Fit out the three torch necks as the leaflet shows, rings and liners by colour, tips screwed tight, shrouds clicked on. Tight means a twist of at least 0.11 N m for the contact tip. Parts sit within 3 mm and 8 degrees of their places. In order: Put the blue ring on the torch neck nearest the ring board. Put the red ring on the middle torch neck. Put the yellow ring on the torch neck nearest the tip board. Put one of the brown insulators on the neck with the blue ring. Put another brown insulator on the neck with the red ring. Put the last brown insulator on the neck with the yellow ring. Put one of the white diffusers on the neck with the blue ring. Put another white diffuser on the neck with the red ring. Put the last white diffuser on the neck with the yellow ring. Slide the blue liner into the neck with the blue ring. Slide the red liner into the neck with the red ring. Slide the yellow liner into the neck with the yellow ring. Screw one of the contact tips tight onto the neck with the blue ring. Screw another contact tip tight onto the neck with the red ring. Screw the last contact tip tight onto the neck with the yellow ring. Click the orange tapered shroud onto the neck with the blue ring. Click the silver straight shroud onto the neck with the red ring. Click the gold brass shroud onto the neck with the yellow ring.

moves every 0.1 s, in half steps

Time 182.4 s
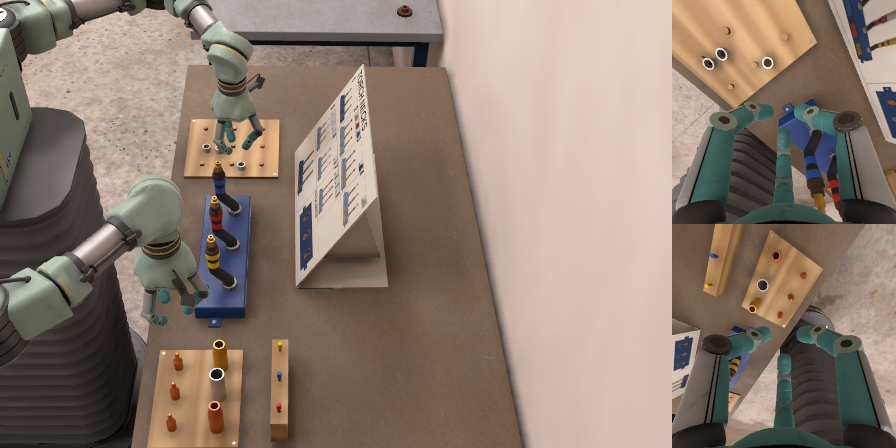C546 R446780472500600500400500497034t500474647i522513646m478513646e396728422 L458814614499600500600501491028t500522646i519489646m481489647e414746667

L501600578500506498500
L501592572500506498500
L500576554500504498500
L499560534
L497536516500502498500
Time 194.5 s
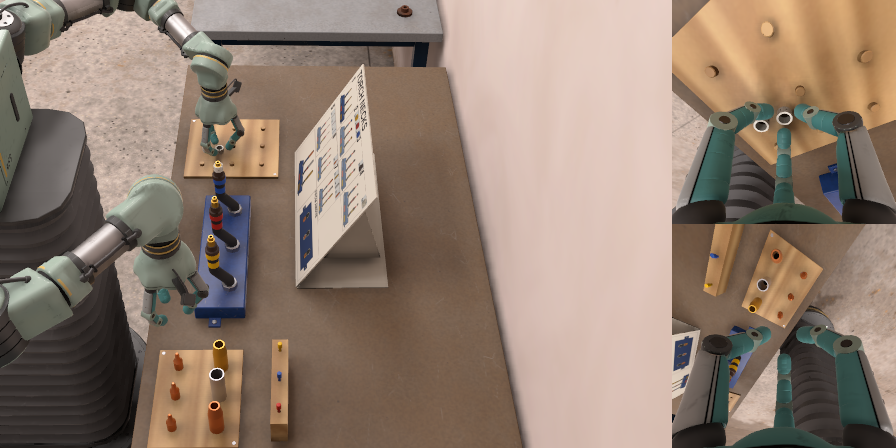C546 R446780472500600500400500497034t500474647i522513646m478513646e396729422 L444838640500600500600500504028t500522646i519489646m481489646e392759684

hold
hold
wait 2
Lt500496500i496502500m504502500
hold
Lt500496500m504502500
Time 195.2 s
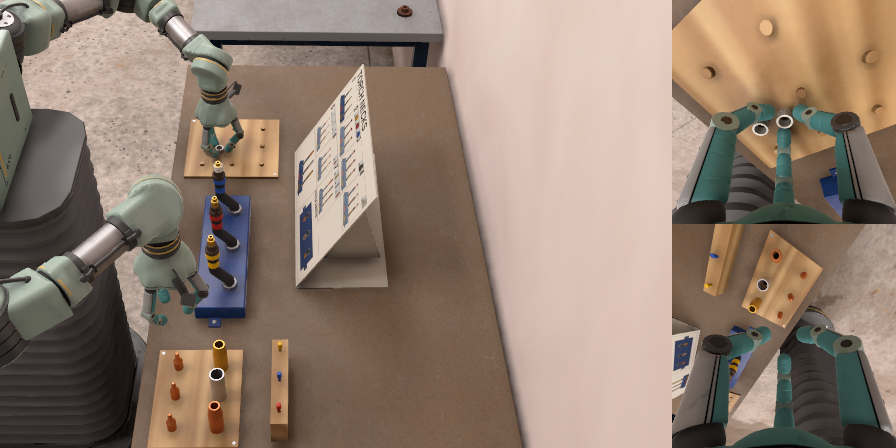C546 R446780472500600500400500497034t500474647i522513646m478513646e396729422 L444839640500600500600500504025t500520646i518490646m482490646e392760684

Lt500496500i496502500m504502500
Lt500496500m504502500
Lt500496500i496502500
Lt500498499i496502498m504503498
L498498500t500495497i492505495m509505495
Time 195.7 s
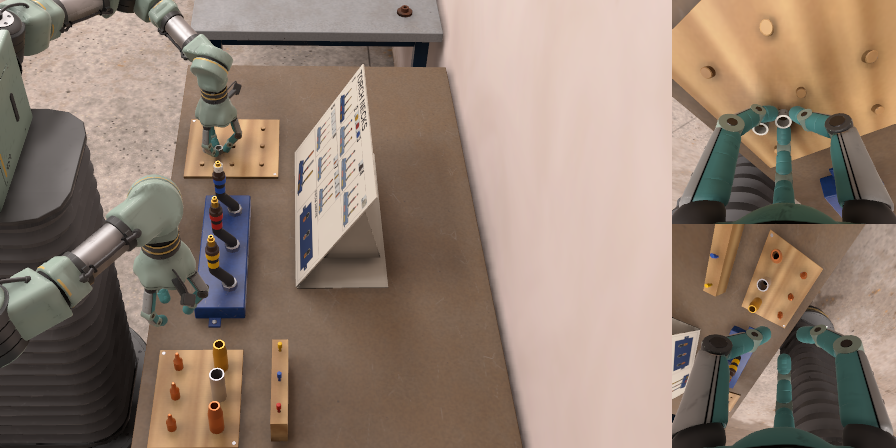C546 R445780472500600500400500497034t500474647i522513646m478513646e396729422 L444839640500600500600500504016t500516647i514492647m486492647e392760684

Lt500492495i489507493m512507493
Li490506494
hold
Li490505495
Lt500493497
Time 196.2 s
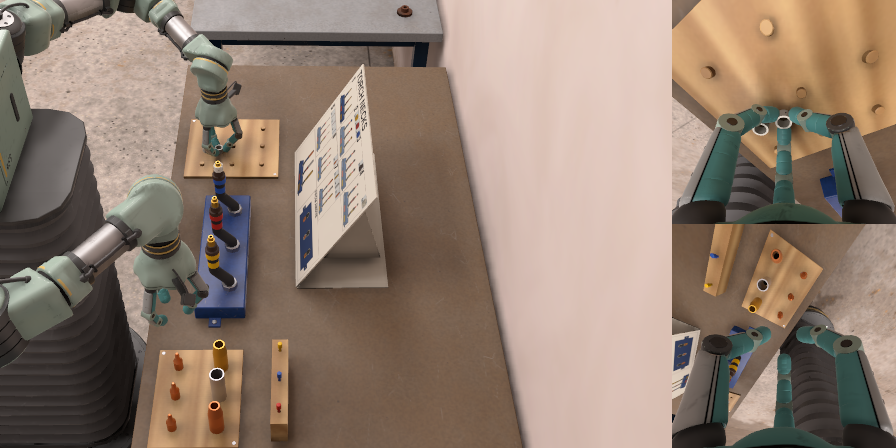C546 R446780472500600500400500497034t500474647i522513646m478513646e396729422 L444839640500600500600500504014t500515645i513493645m487493646e392760684

hold
hold
L498480500
L498460496
L501436482
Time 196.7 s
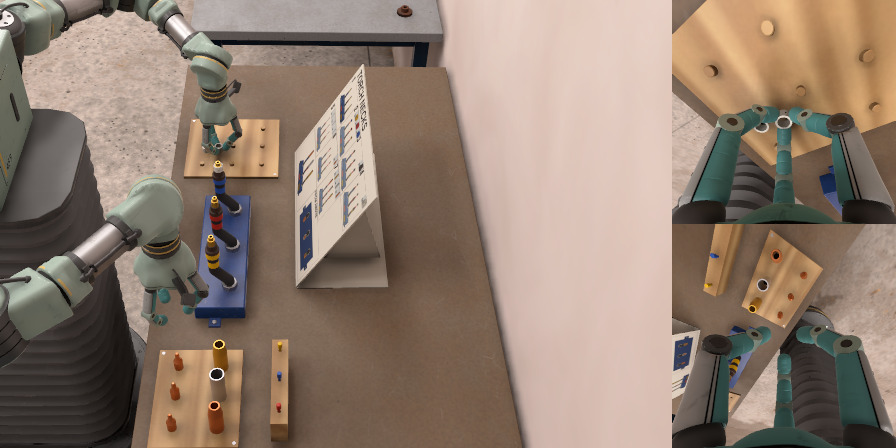C546 R446780472500600500400500497034t500474647i522513646m478513646e396729422 L444838640500600500600500504014t500515646i513493645m487493646e392759684

L501422462498500502500
L504412438496500502500
L507410418496500504500
L510408406496500504500
L510406402494500504500
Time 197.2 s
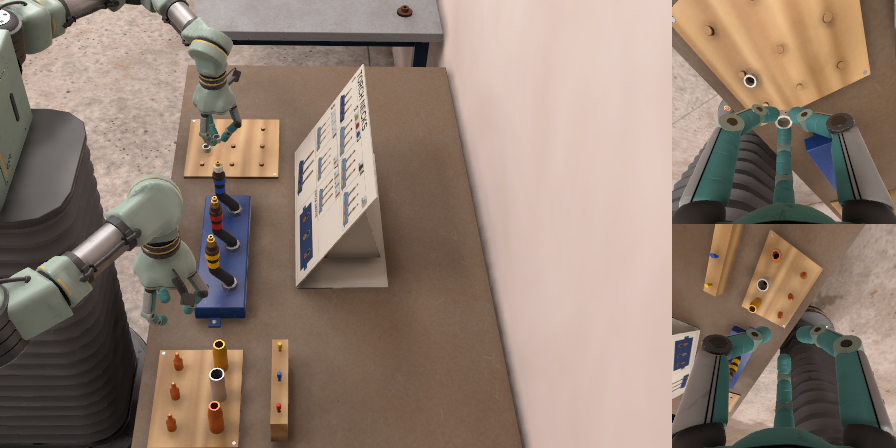C546 R445780472500600500400500497034t500474647i522513646m478513646e396729422 L446820627499600498600501504014t500515646i513493645m487493646e399752680

L510406402494500504500
L508406402494500504500
L508406402494500504500
L508410400494500504500
L510422392494500504500
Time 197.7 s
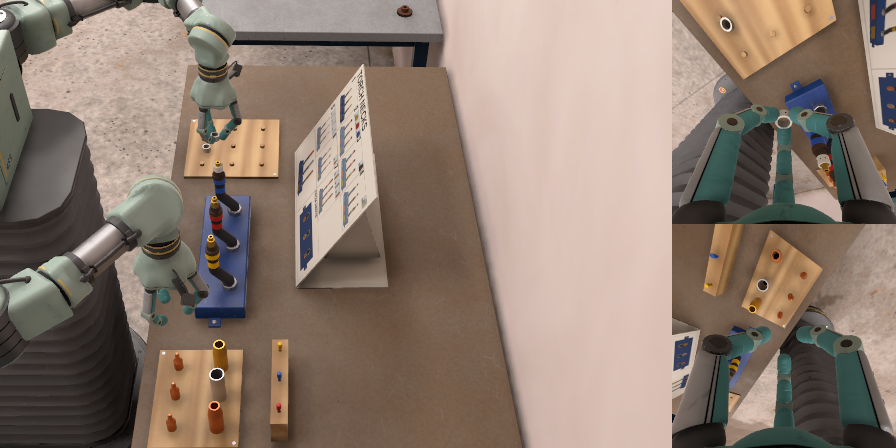C546 R446780472500600500400500497034t500474647i522513646m478513646e396729422 L448800606497600493600504504014t500515646i513493645m487493646e412744669

L510438384494500504500
L513460376494500502500
L513478372494500502500
L513490368494500502500
L511496370494500504500
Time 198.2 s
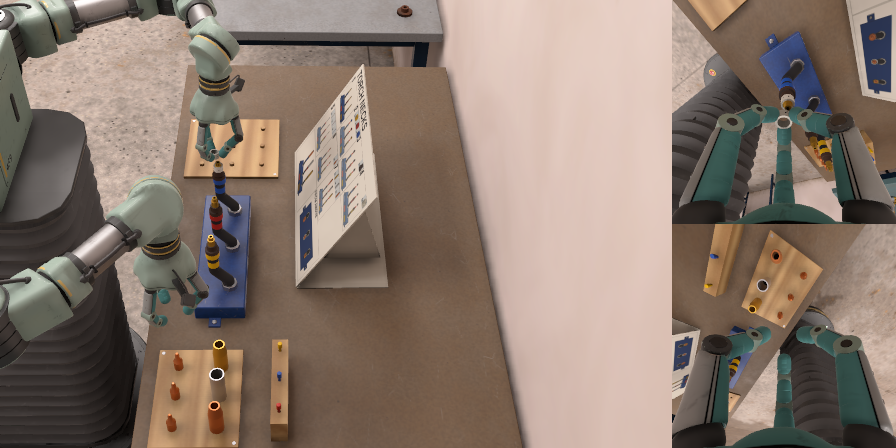C546 R446780472500600500400500497034t500474647i522513646m478513646e396729422 L451792580494599490600506504014t500515646i513493645m487493646e425741650

L511498378494500504500
L510500392492500502500
L507504418
L504508444494500500500
L501508472
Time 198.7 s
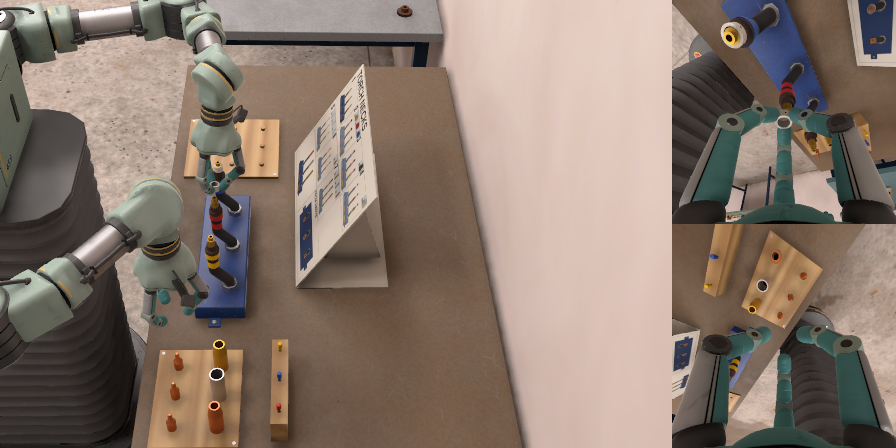C546 R446780472500600500400500497034t500474647i522513646m478513646e396729422 L453793560492599486600508503014t500515646i513493645m487493646e433743633

hold
L498500498
hold
hold
L498500502
L496506502498500500500
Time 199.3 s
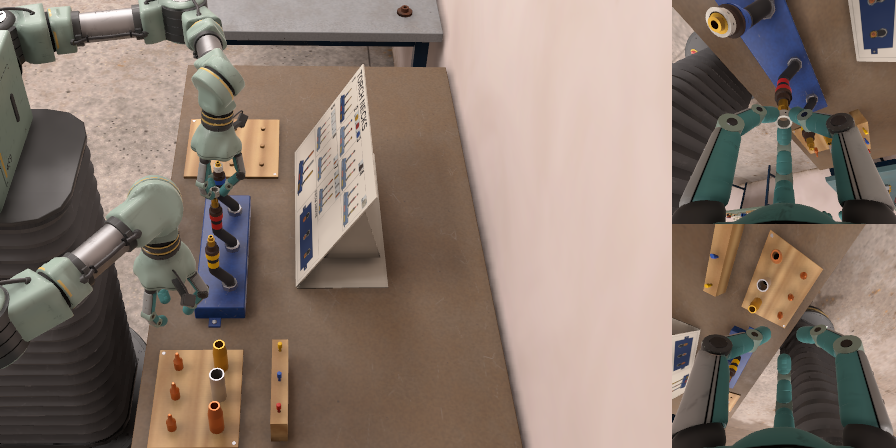C546 R446780472500600500400500497034t500474647i522513646m478513646e396729422 L454794557492599485600508503014t500515646i513493645m487493646e433744631

L496510502
L496512502496500500500
L498510502
L498510502
L498510502
